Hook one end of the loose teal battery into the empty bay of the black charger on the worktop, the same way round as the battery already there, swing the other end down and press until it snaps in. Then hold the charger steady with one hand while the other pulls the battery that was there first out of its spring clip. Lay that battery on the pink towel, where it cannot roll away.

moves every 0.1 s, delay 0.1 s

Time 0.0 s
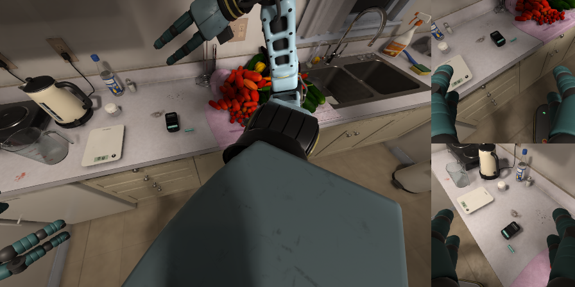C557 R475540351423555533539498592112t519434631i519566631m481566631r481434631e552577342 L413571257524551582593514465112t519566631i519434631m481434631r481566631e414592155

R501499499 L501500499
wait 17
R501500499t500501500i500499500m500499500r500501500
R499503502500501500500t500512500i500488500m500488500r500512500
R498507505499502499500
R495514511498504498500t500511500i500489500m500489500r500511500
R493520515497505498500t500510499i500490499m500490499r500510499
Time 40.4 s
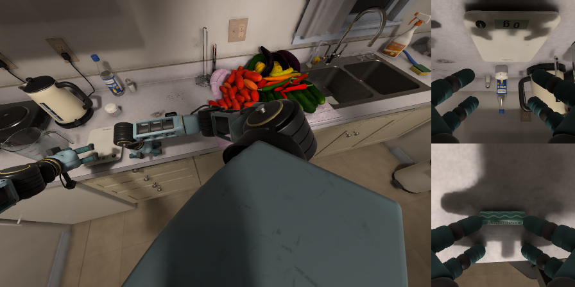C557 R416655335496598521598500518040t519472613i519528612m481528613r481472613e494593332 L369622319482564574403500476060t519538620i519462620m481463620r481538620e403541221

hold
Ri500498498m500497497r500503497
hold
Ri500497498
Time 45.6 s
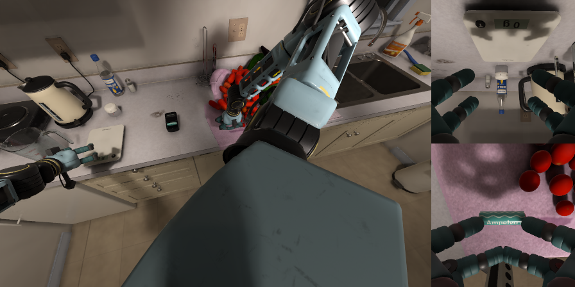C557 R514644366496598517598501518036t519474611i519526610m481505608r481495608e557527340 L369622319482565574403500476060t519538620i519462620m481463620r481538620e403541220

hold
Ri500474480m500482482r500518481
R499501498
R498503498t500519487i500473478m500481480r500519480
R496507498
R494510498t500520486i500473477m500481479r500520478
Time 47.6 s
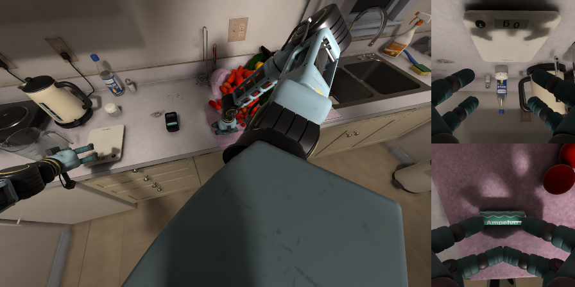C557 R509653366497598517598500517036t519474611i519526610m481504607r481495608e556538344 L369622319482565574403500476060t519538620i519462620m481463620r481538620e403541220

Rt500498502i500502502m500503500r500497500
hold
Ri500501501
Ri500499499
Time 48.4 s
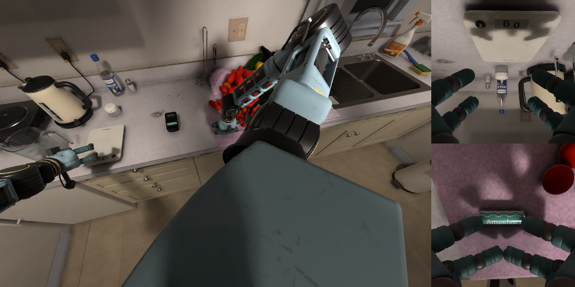C557 R509652366497598517598500517037t519472612i519525610m481508608r481492608e556537343 L369622319482565574403500476060t519538620i519462620m481463620r481538620e403541220

R501477497t500486515i500513510m500529512r500471512
R501470497t500491512m500528512r500472512
R501464495t500496502i500511508
R501459494t500502495m500511503r500490503
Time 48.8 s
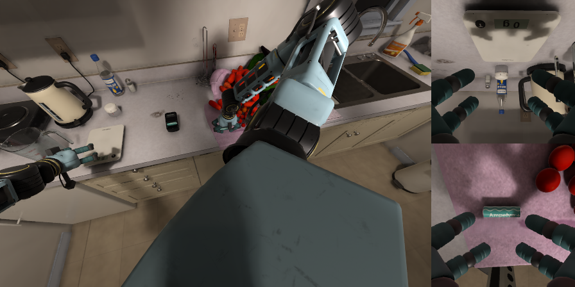C557 R509644365497598517598500517058t519460625i519535618m481531618r481469618e557529340 L369622319482565574403500476060t519538620i519462620m481463620r481538620e403541220

R501459494
R501462494r500498500
R501471495
R501480496
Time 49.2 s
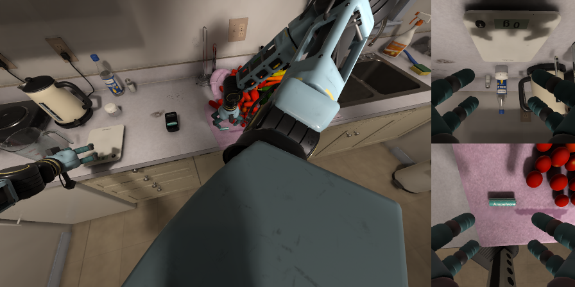C557 R509631364497598518598500517060t519462620i519538620m481538620r481463620e558518334 L369622319482565574403500476060t519538620i519462620m481463620r481538620e403541220

R501489498
hold
hold
hold
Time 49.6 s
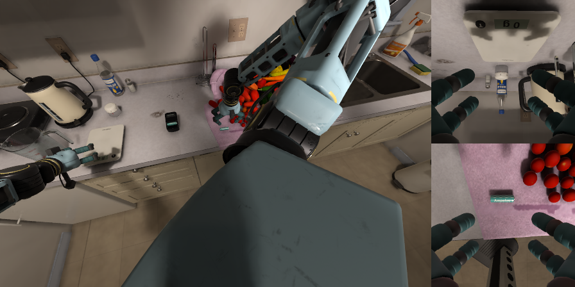C557 R509627363497598517598500517060t519462620i519538620m481538620r481462620e558516333 L369622319482565574403500476060t519538620i519462620m481463620r481538620e403541220

hold
hold
hold
hold
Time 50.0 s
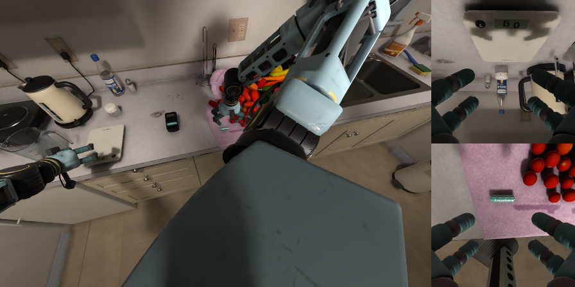C557 R509627363497598517598500517060t519462620i519538620m481538620r481462620e558516333 L369622319482565574403500476060t519538620i519462620m481463620r481538620e403541220

hold
hold
hold
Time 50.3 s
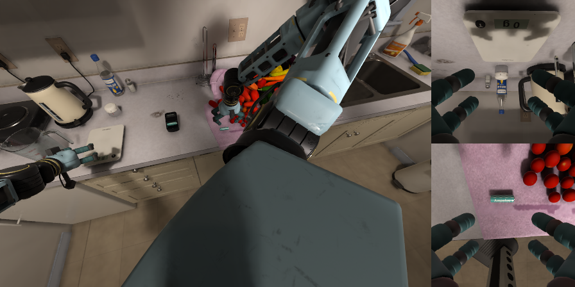C557 R509627363497598517598500517060t519462620i519538620m481538620r481462620e558516333 L369622319482565574403500476060t519538620i519462620m481463620r481538620e403541220

hold
R500499498
done
